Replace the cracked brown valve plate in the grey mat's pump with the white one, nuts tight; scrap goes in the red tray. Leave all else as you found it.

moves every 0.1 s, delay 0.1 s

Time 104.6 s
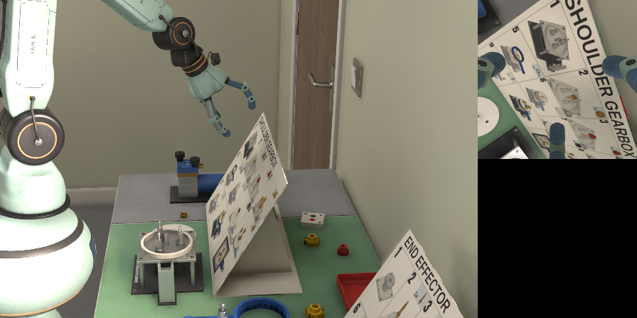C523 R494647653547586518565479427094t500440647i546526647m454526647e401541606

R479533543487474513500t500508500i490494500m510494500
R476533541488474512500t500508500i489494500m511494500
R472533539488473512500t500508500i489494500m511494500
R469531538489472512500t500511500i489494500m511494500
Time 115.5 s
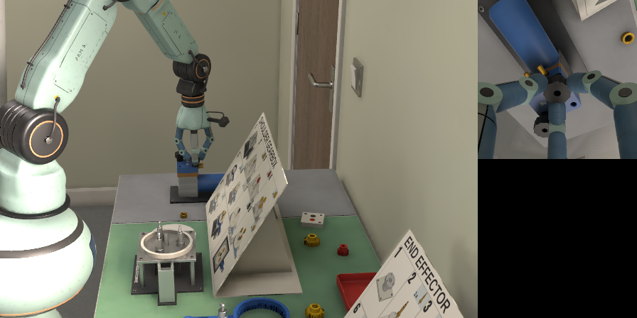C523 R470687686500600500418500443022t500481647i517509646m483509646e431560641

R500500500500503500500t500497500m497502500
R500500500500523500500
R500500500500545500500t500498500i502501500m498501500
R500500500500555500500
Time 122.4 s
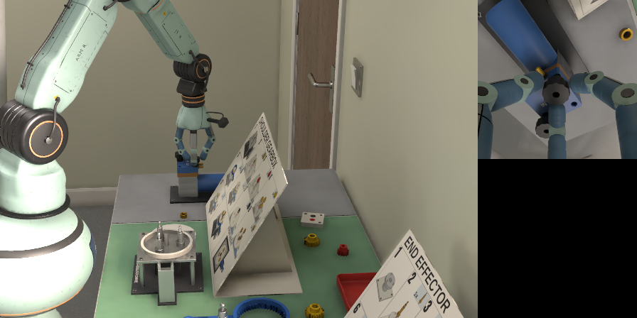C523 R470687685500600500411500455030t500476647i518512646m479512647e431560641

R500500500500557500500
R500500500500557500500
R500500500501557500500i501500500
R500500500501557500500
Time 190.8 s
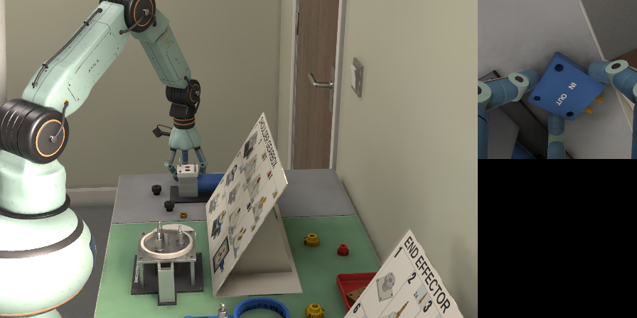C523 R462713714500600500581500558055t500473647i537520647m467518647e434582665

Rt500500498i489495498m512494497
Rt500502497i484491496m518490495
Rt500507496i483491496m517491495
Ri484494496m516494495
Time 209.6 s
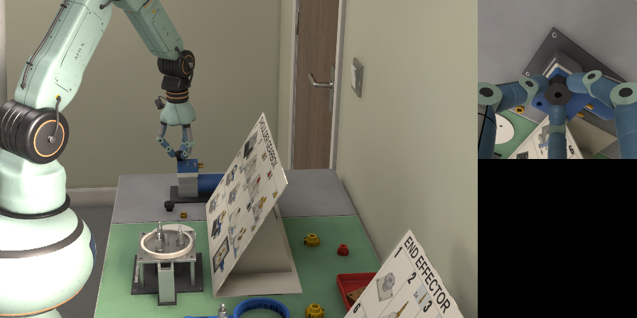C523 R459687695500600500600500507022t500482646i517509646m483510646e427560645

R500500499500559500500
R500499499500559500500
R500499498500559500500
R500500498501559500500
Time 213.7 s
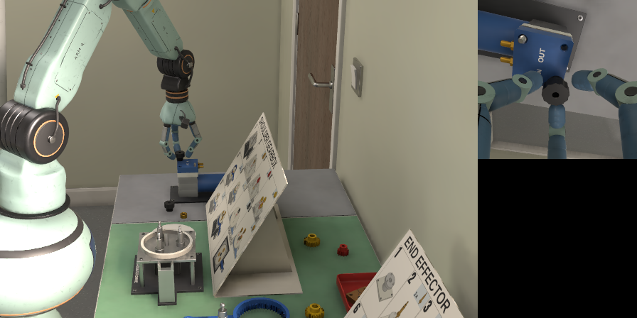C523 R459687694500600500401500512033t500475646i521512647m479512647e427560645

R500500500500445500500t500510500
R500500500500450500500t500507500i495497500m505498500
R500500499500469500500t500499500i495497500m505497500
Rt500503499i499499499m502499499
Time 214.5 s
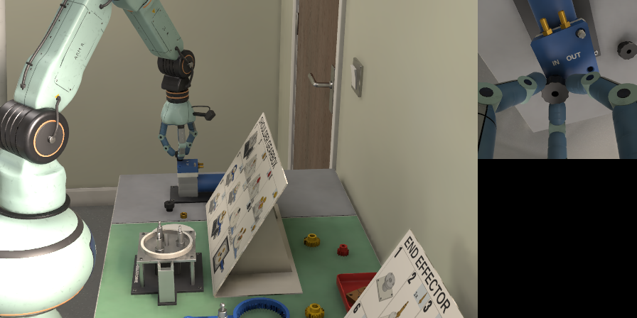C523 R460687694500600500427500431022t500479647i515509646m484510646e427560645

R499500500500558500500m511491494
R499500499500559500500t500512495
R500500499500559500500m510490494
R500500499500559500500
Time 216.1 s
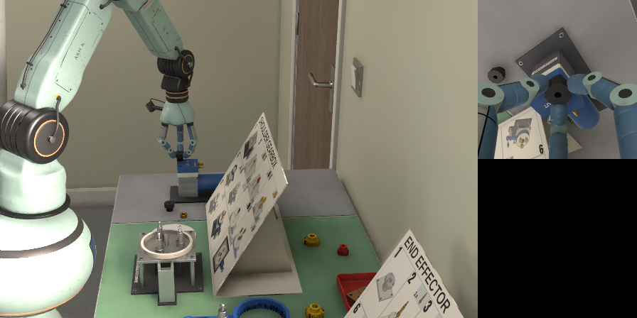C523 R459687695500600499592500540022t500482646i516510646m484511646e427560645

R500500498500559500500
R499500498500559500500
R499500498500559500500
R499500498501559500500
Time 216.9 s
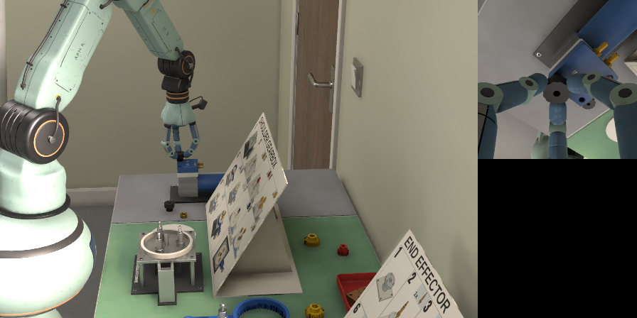C523 R460687695500600501517501402021t500481647i516509646m484509646e427560645

R498500499499534500500
R498500499499512500500
Ri490494495m510492494
hold
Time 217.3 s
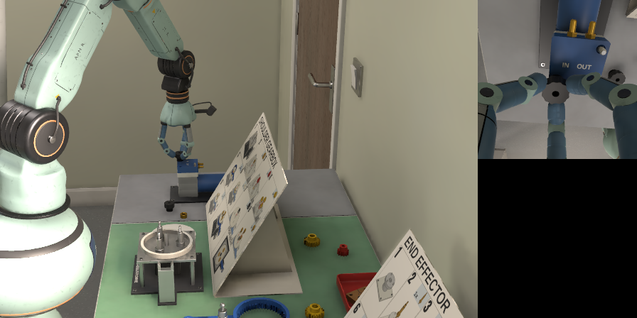C523 R460687694500600500466500406021t500480647i515509646m483508646e427560645

R500500500500500500500
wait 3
R499500499t500510496i492494496m509493495
R498500499t500504498i496497498m504497498
Rt500499500i501500500m499500500
R499500500500497501500t500498500i502502500m497502500
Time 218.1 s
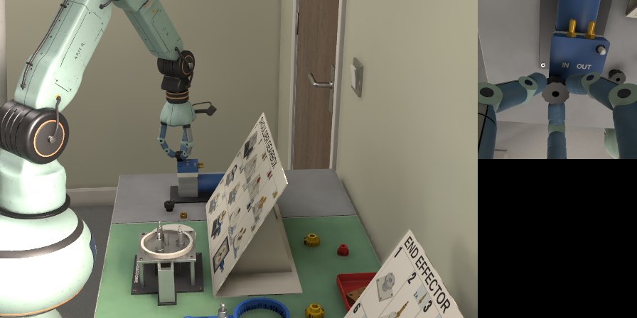C523 R460687694500600500465500406022t500480647i515509646m483509646e427560645

R499500500500478500500t500496500i504503500m496503500
R500500500500456500500m497502500
R500500500500446500500i502501500
R500500500500446500500i501501500m499501500
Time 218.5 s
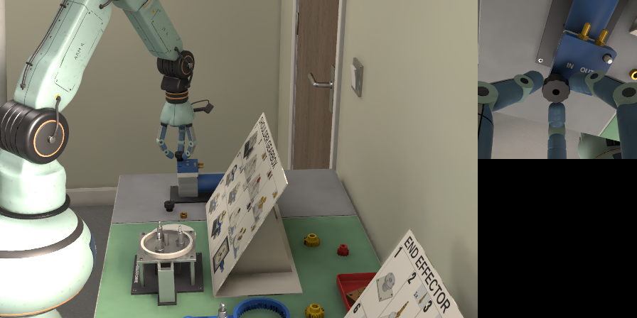C523 R459687694500600500499500400030t500475647i519511646m480511646e427560645

R500500500500445500500t500500499i501500500
R500500500500445500500t500501499
R500500500500445500500
R500500500500445500500
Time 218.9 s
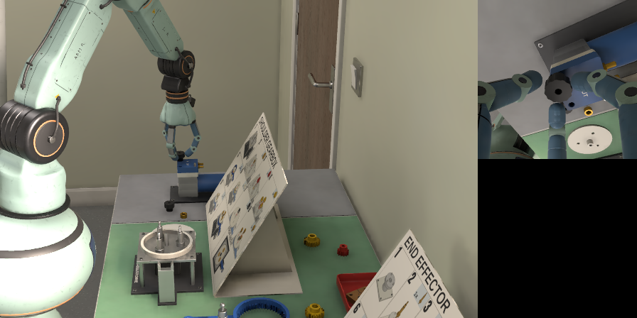C523 R459687694499600500573500432032t500475647i520512646m479512646e427560645

R500500500500445500500
R500500500500445500500
R500500500500445500500
R500500500500446500500
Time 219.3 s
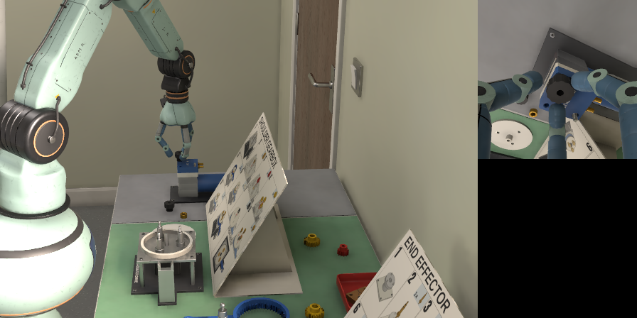C523 R459687694499600500600501509032t500475646i521512646m479512646e427560645

R500500500500445500500
R500500500500445500500
R500500500500445500500
R500500500500445500500i501500500
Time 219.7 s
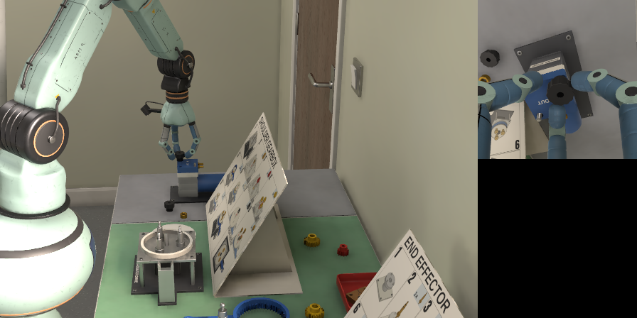C523 R459687694500600499560501580032t500475646i521512646m479512646e427560645

R500500500500445500500
R500500500500446500500
R500500500500445500500
R500500500500445500500
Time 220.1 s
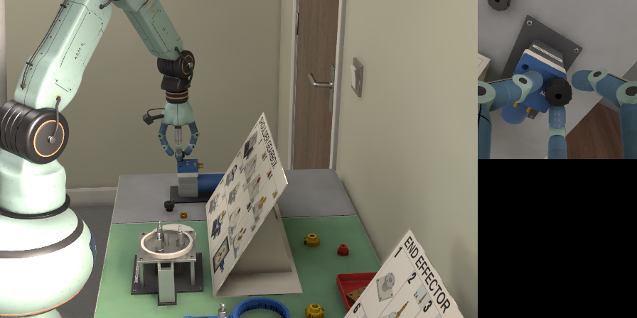C523 R459687694500600500481500598033t500475646i521512646m479512646e427560645

R500500500500446500500
R500500500500445499500
R500500500500445499500
R500500500500445500500
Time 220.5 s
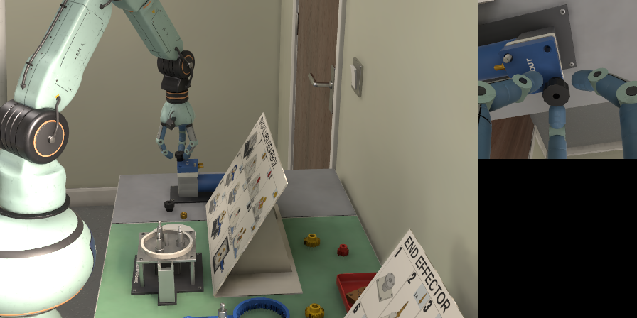C523 R459687694500600500415500552033t500475646i522512646m479512646e427560645

R500500500500445500500
R500500500500445500500t500506500i496498500m505498500
R500500500500445500500t500502500i499500500m501499500
R500500500500449500500t500506498i492496497m508495497
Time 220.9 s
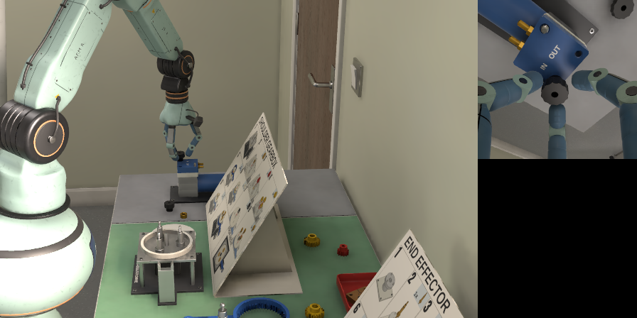C523 R459687694500600500404500471031t500477646i521511646m480512646e427560645

R500500500500468500500t500511495i486492493m514492493
Rt500515493i482490490m518490490
R500500500500500500500i486492492
R499500500500505500500t500509496i492496496m510495495
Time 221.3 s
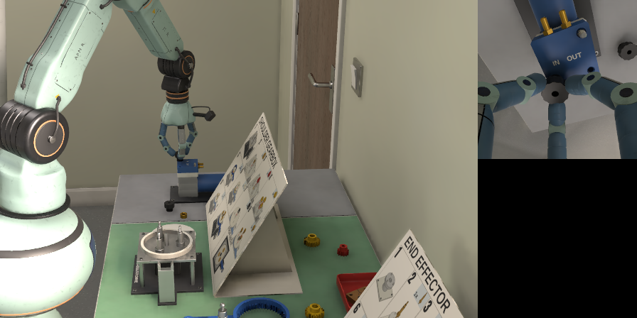C523 R459687694500600500429500429021t500480646i515508644m484509645e427560645

R499499500500524500500
R500499500500545500500t500510496i491495496m510494495
R500500499500554500500t500511495i489494494m512492493
R500500499500555500500t500513494i487493493m514490492
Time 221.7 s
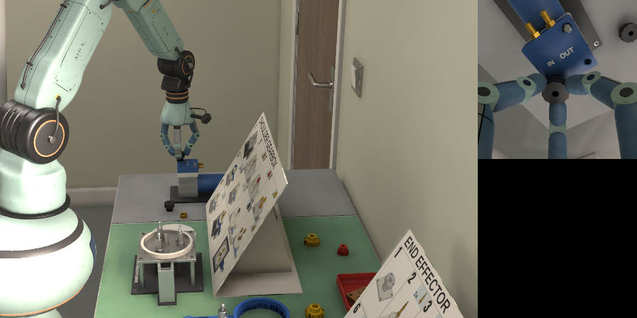C523 R459687694500600500409500459021t500480646i515508644m485510645e427560645

R500500499500555500500i486493493m515490491
R500500499500555500500t500513494
R500500499500554500500
R500500499500555501500
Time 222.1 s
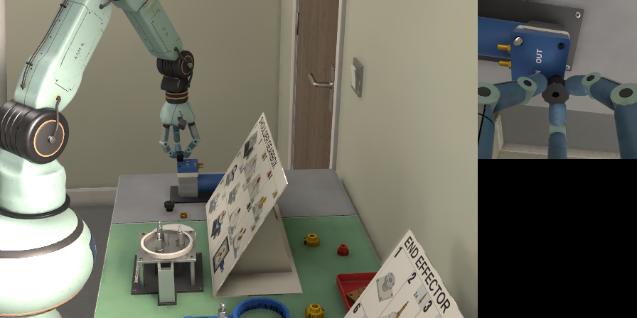C523 R459687695500600500408500540021t500480645i514509644m484509645e427560645

R500500498500556501500
R500500498500555500500i487491492m516489490
R500500498499555500500
R500500498500554501500
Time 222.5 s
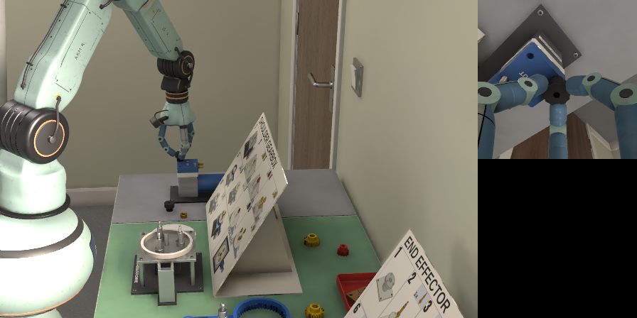C523 R459687695500600500469500595021t500481645i515509644m484510645e427560645

R500500498500555501500
R500500498500555500500
R499500498500555500500
R499500498500555501500t500511495i485491492m515487491
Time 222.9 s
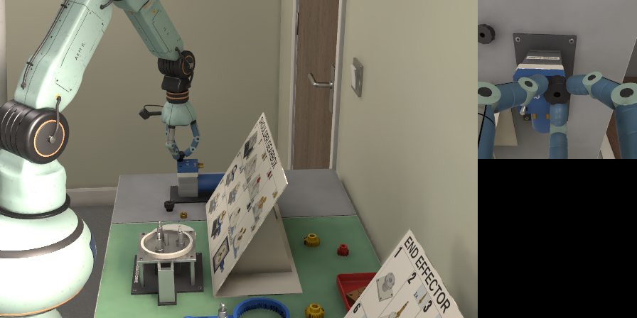C523 R460687695500600500549500587021t500481645i515509644m485510645e427560645

R499500498500555501500
R499500498499553500500
R499500498500545500500
R499500498500535500500i484491491m514487491
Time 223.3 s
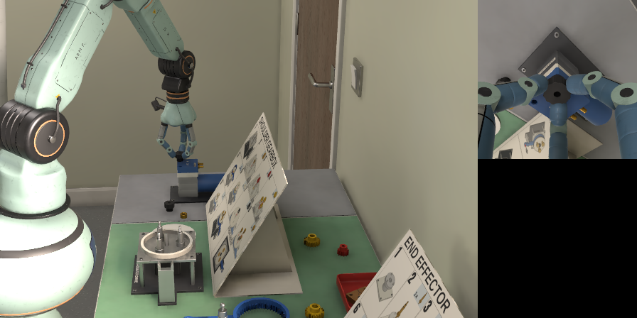C523 R460687695500600500597500523021t500481645i516509645m485510645e427560645

R498500498500531501500
R498500498500530501500
R498500498500530500500
R498500498500530500500i483493490m513487491
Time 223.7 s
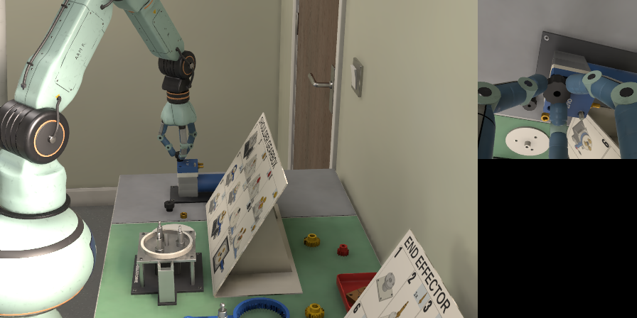C523 R460687695499600500596501473021t500481645i516508645m486510645e427560645

R498500499500529500500
R498500499499530501500
R498500499499530501500
R499500499500530500500
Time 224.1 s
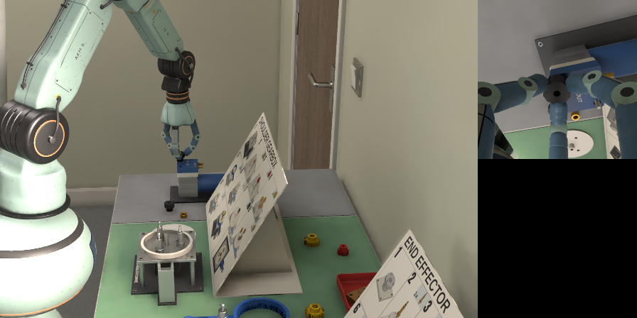C523 R460687695500600500574500433021t500481645i517508644m486510645e427560645

R498499499500530500500
R498499499500530500500i482494491m512486491
R499500499500530500500
R499500499500530500500i481496491m510486492
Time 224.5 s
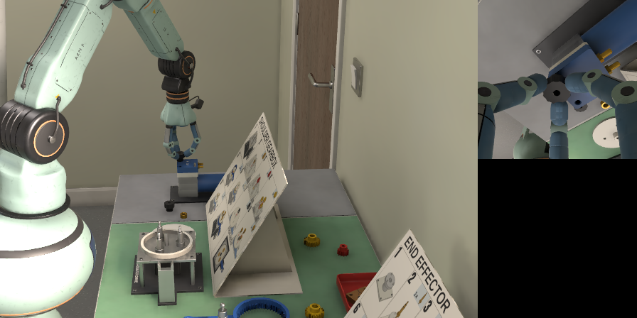C523 R460687694500600500537500407021t500480646i517507644m486510645e427560645

R499500499500530500500
R499500500500530500500t500513494i480497491m509484492
R499499500500531500500
R499499500500529500500i483497492m507482492
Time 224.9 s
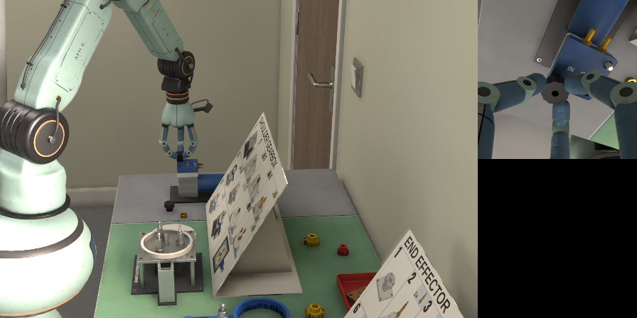C523 R460687694500600501493501400020t500480646i516507644m488512644e427560645

R499500500500518500500
Rm506480492
hold
hold
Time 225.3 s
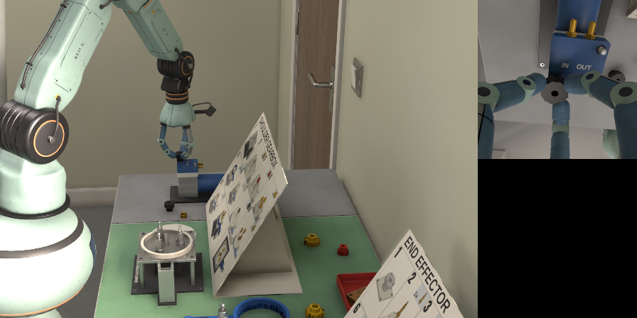C523 R459687694500600501467501406020t500479646i516507644m486510644e427560645

Rt500511495i487496494m508489494
Rt500504498i495499498m503497498
R499499500t500499500i501501500m500501500
Rt500497500i502502500m498502500
R500500500t500496500i502503500m497502500
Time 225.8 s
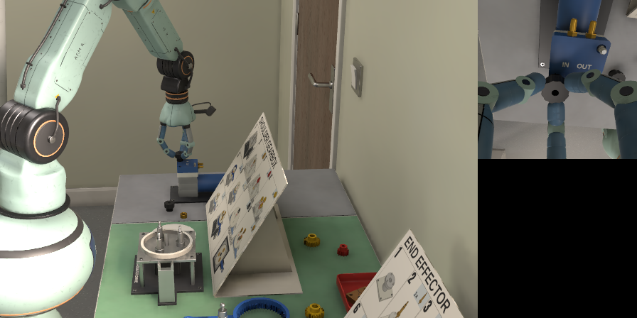C523 R459687694500600500467501406023t500478646i518507644m484508645e427560645

hold
Rt500499500i501501500
Rt500499500i502502501m497502501
Ri503503501m496503501
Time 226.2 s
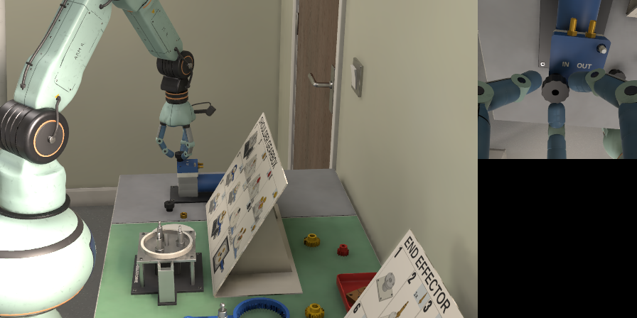C523 R459687694500600500466500406030t500475646i520509644m481510645e427560645

Ri503503502
R500498500t500497500i504504501m496503501
R500489500500496500500i503503501
R500480498500490500500
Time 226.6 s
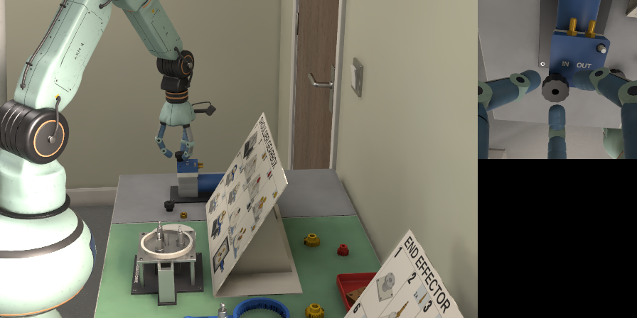C523 R459686694500600500467500406038t500473646i523513646m477513646e427560645

R498480490503477497500
R496484482505463493500m499501500
R495492476506455490500i501500500
R494500473505451489500
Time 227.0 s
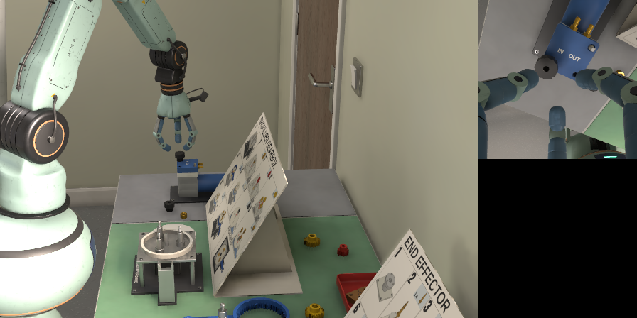C523 R458678689506600507510507401041t500471646i524514646m475514646e422554637

R494505472501449489500
R495507474497449490500
R496509476494449491500
R496512477492449492500
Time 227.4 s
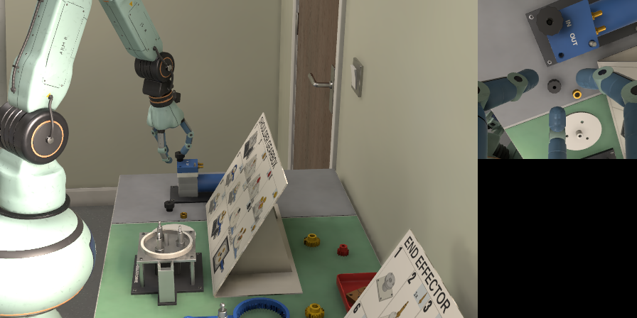C523 R456681677512598515577500436042t500471646i525514646m475514646e417549628

R496516480492448492500
R497520483492448494500
R498524487490449497500
R499526492488450500500
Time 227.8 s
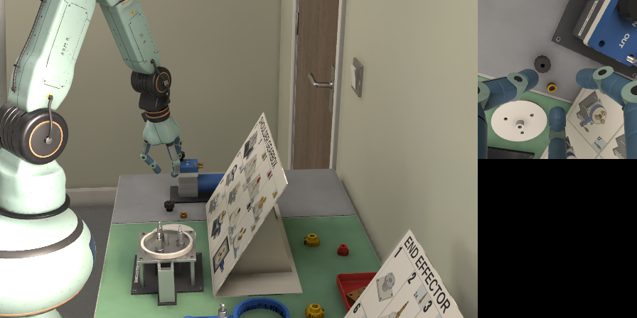C523 R454688669511599513599488510042t500471646i525514646m475514646e420550628

R500527496488451503500
R501527499490455505500
R500524500494465504500
R500518500497478502500
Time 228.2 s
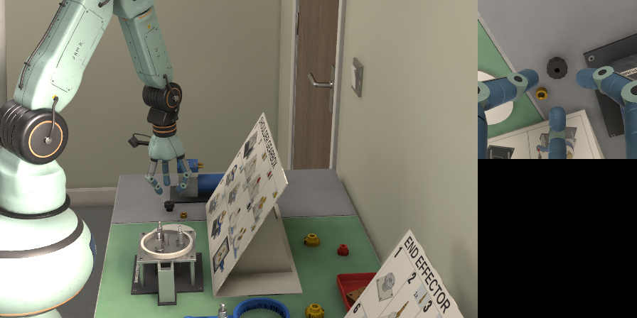C523 R454700667501600501569498573042t500471646i525514646m475514646e429557637

R500509499499489500500
R500503500
hold
hold
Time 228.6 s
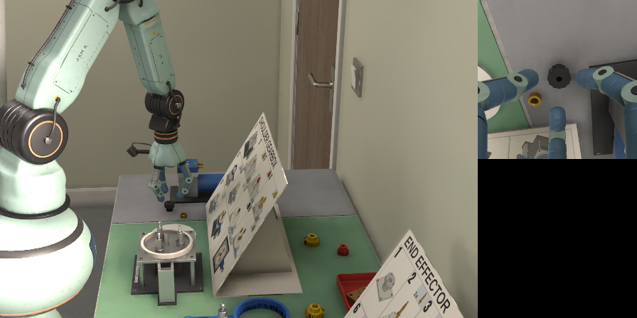C523 R454704667500600500557500582042t500471646i525514646m475514646e432561641

R501509500
R501517500
R501517501
R500512501t500505500i495498500m504497500
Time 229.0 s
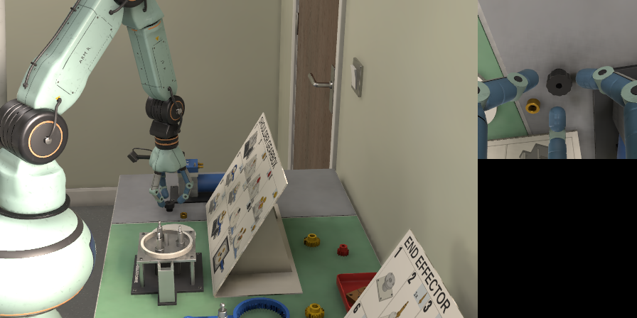C523 R454709667500600500557500582042t500471646i525514646m475514646e435563643

Rt500511500i490495500m510494500
R500502499t500511500i490494500
Rt500505500i495497500m505497500
R500500500t500502499i496497498m504498498
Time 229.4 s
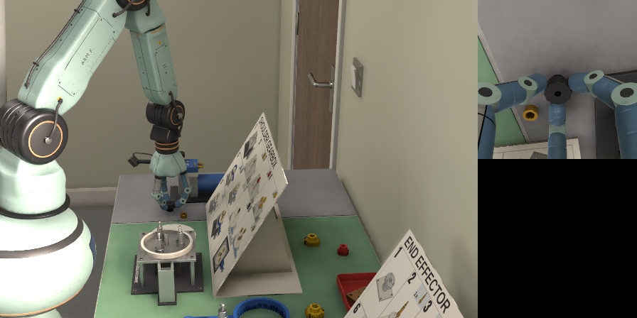C523 R454711667500600500557500582024t500481646i518510647m483510647e436566645

Rt500505497i492495495m508496495
Rt500507496i490494494m510495494
Rm509495496
Rt500505498i493497497m506497498
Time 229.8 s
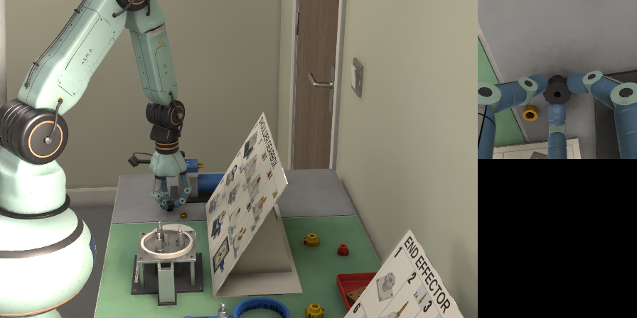C523 R454711667500600500557500582021t500481645i517509646m484509645e436566645

hold
hold
R500490500500494500500i494496497
R500480500501486499500
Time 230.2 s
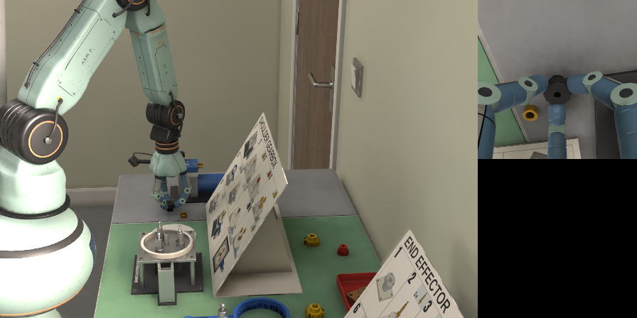C523 R454711667500600500557500582022t500481646i516510646m483509646e436566645

R499474499503473496500
R499472499504460493500
R501471501504453491500t500506498i492495497m508495497
R502473503502452490500t500507497i491495496m509495496
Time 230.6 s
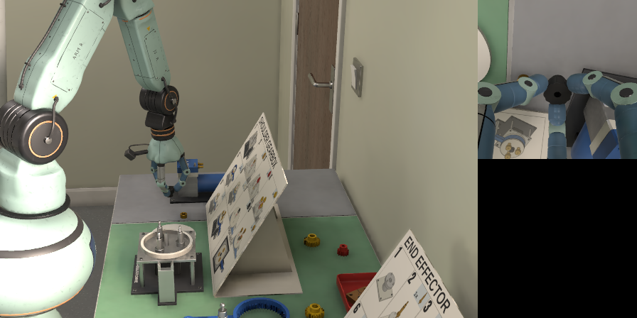C523 R454699667506600506512493599022t500481646i517510646m483509646e430558638

R504475505499451491500t500508497i490494495m510494495
R507477508497451493500
R510479511495451494500
R512482513495450494500
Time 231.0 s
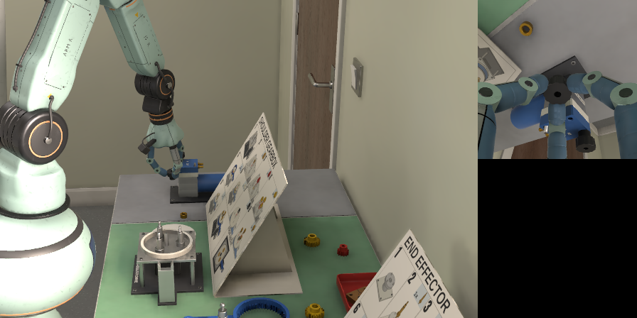C523 R457688670511599512441497581021t500481646i516509646m484509646e422551630

R514485515494450494500
R515487517493450495500
R516490519492450498500
R517493520491452501500
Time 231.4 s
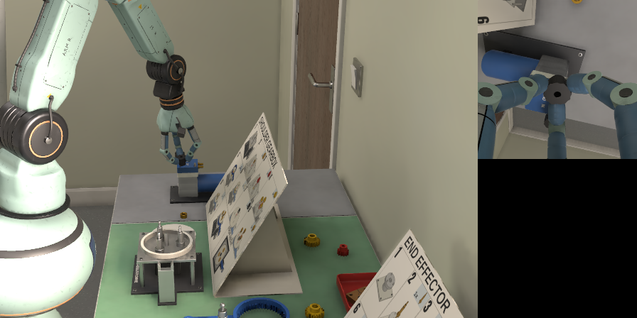C523 R463681677510599511402508517021t500481646i516509646m484509646e421550629

R519496520490453503500
R517500519492457504500
R511507512495468503500
R504512505498480501500
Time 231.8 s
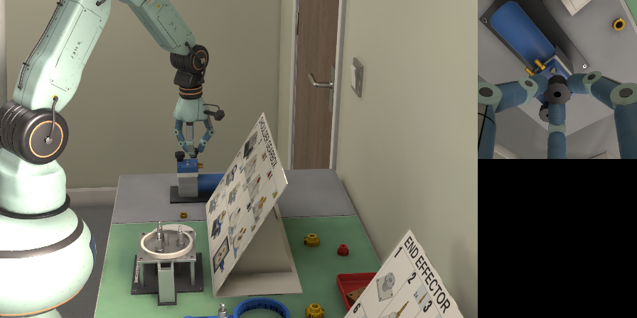C523 R470681685500600501412501452021t500481646i516509646m484509646e428556636

R501509501500490500500
Rt500506497i492495496m508496496
R500500500t500505498i494496497m506497497
R500500500500500500500
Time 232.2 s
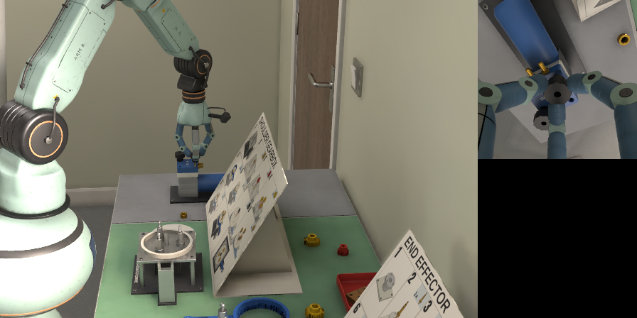C523 R471684685500600500420500440021t500481646i516509646m484509646e430559639

hold
R499501501
hold
R499503500
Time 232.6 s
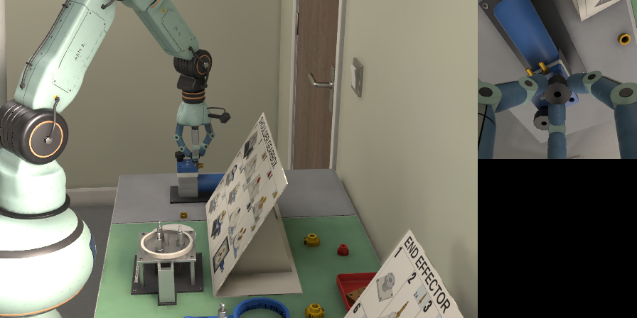C523 R470684686500600500420500440022t500481646i517509646m484509646e430559640

R500504500
R500505500
R500505500
R500505500
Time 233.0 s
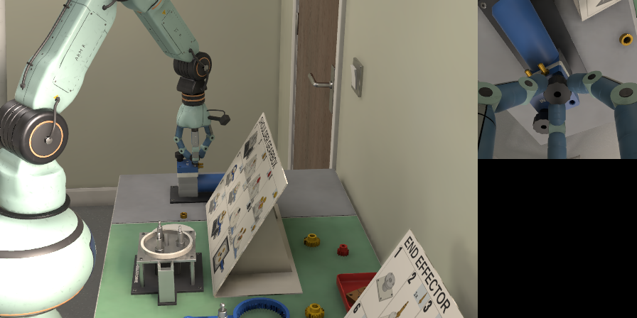C523 R470686686500600500420500440022t500481646i517509646m484509646e431560640

R500504500
hold
R500500500t500507497i492495496m508495496
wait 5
R500500500500525500500t500505498i494496498m506496498
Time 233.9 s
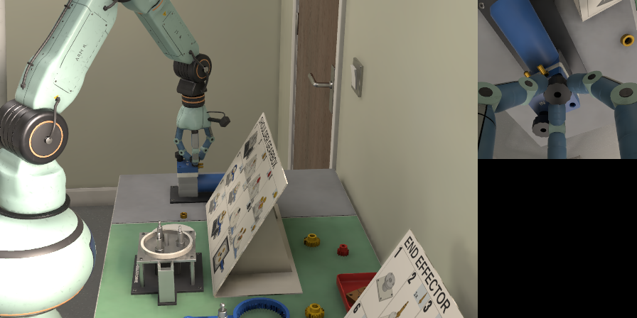C523 R470687686500600500420500440022t500481646i517509646m484509646e431560641

R501500500500550500500
R501500499500557500500i493496497m506495497
R501501499500559500500t500507497i492495496m508494496
R501501499500559500500i491494496m509493495
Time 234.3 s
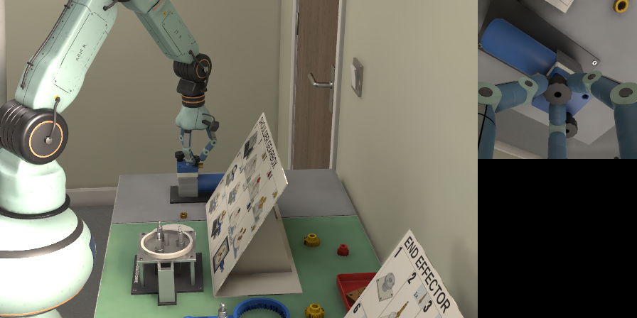C523 R470687686500600500400500495022t500481646i517509646m483509646e431560641

R501500499500558500500t500508496i490494495
R500500499500559500500
R500501499500559500500t500507497m510493495
R501501499500559501500
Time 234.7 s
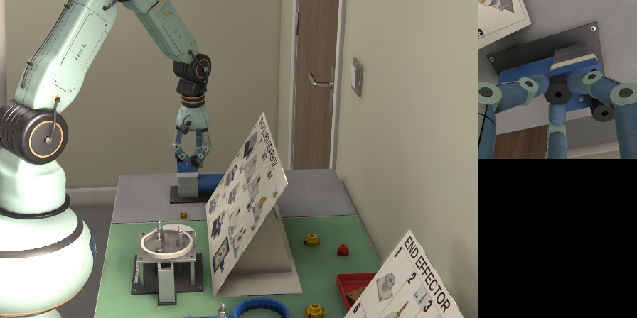C523 R471687685500600500434500575021t500482645i517509646m484509646e431560641

R500500499500559501500
R500500499500559500500
R500501499500559500500
R500501499500560500500
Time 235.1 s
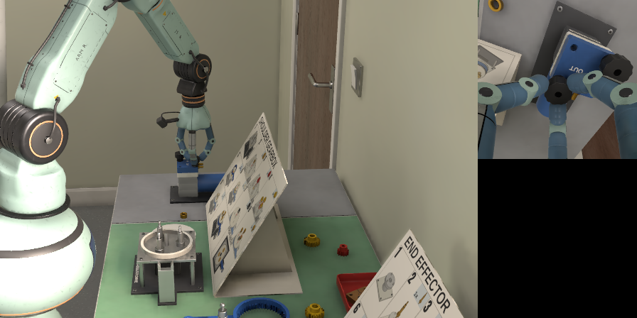C523 R471687685500600500517500599021t500482645i517509646m484510646e431560641

R500500499500559500500
R499500499500559500500
R499501499500559500500i489495495m508492495
R499501499500559500500
